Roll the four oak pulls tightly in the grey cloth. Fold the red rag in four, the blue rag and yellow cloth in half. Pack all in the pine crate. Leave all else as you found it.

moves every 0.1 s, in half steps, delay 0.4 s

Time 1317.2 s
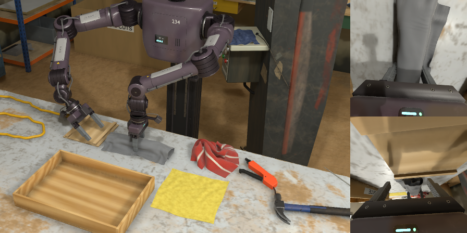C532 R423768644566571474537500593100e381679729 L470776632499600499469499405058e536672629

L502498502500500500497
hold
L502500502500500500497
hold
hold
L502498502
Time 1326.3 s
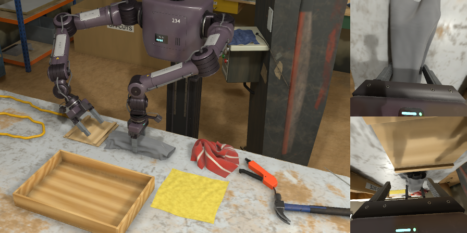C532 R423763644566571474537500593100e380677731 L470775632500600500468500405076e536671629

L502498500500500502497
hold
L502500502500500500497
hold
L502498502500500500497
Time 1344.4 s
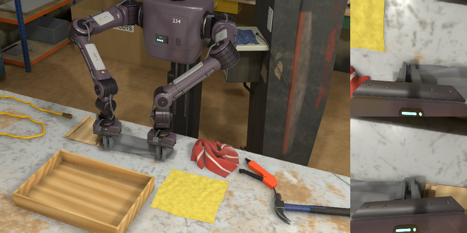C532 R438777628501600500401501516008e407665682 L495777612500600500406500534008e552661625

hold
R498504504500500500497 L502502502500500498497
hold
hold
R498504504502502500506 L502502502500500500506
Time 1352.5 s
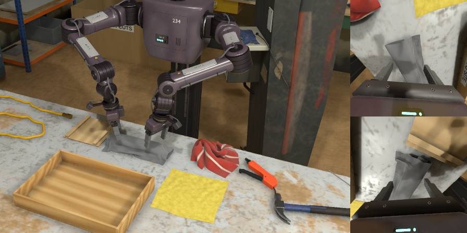C532 R449761634520598500492502600084e396669692 L487761620484598512434498425084e566665626

R513500507502530496500 L494500515502470504500
R509500505500520496500 L497500510502482504500
R502500504500506498500 L500498504500494502500
hold
L500500502
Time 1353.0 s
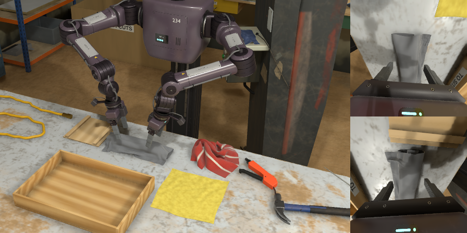C532 R453762636524597493527500596084e393673697 L485762624477597509463500407084e571670627

hold
hold
hold
hold
hold
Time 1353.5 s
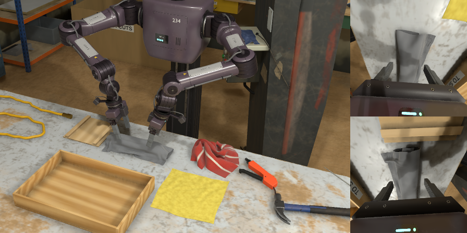C532 R454762636525597492532500595084e393673698 L485762625475597508468500405084e572670627

R498524500500500500492 L502524502500500500492e492506499
R498548500 L502546502
R500544502 L502542500
R500526502 L500526500
R500518502 L500520504
R500518502 L501518506
L502510502
R502502502
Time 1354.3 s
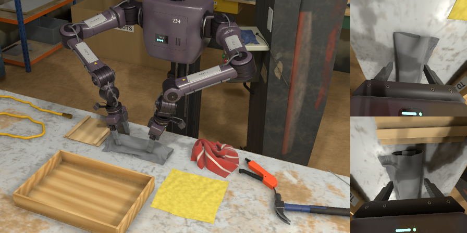C532 R453770636525597492532499595076e394677697 L485770625475597508468500405076e570674627

hold
R502498502500500500486 L500498502500500500486
R500498502
hold
hold
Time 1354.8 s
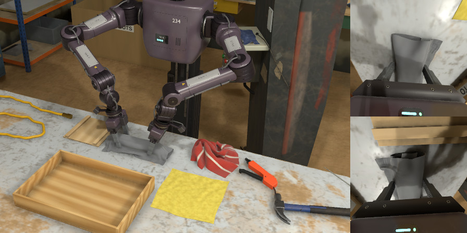C532 R453773636525597492532500595076e395679697 L485773625475597508468500405076e570675627

hold
hold
hold
hold
hold
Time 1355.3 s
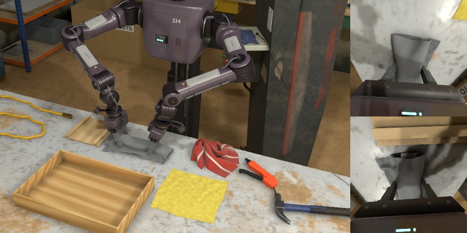C532 R453773636525597492532500595062e395679697 L485773625475597508468500405062e570675627

hold
hold
hold
hold
hold
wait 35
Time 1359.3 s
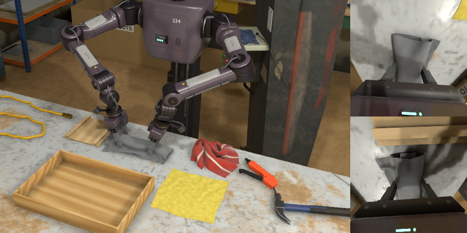C532 R453773636525597492532500595062e395679697 L485773625475597508468500405062e570675627

hold
R500498502500500500495 L500498502500500500496
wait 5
R502500502498500500497 L502498502500500500496
hold
hold
R500498502
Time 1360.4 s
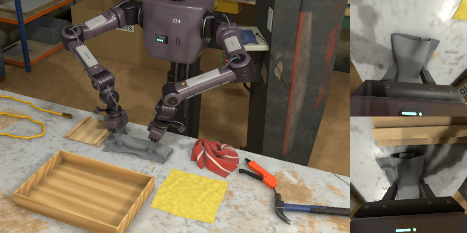C532 R453773636525597492532499595057e395679697 L485773625475597508468500405058e570675627

L500500502
hold
hold
hold
hold
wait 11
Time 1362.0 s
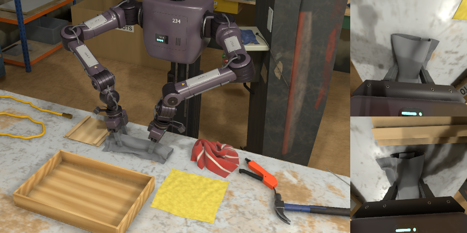C532 R453773636525596491532500595054e394679697 L485773625475597508468500405054e570675627

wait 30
R500498502500500500495 L500498502500500500496
hold
hold
hold
hold
hold
R500500502500500500496 L502498502500500500496
hold
hold
hold
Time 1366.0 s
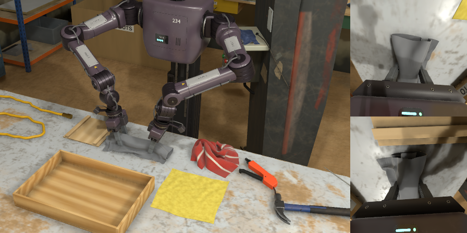C532 R453773636525596492532500595049e394679697 L485773625475597508468500405050e570675627

R502498502500500502496 L500500502500500500496
hold
R502500502500500500500
hold
hold
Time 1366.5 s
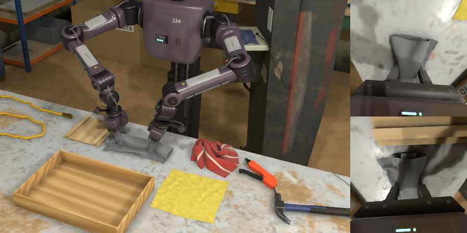C532 R453773636524597492532500595044e395679697 L485773625475597509468500405044e570675627

hold
R500494502 L500494502
R500490502 L500488502
R500486502 L500486502
R502482502 L500484502
R502482502 L500482502
R500482502 L500482502
